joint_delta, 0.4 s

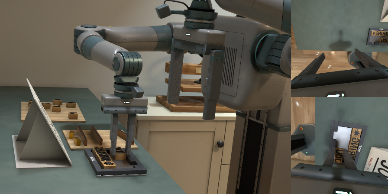R joints 87 9 -95 103 -95 86 14, 509 62 37, 0 0 -100, 98 -18 0, 33. L joints 111 66 -91 106 -76 105 -137, 528 423 261, 0 0 -100, 0 -100 0, 128. Torso joints 680. Base. Camera 1073 1214 467, -47 -86 -20, -88 46 9

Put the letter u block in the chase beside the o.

R498499499499498499495510 B500500500
